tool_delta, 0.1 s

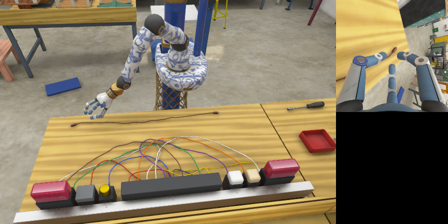R -396 880 836, -74 57 -36, -64 -41 65, 28, tips 0 -22 146, 19 11 147, -19 11 147. Base. Camera 962, 2 72 70, 100 -2 0

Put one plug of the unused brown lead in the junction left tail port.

R494525537500500500501t500500500i500500500m499500500 B500500500
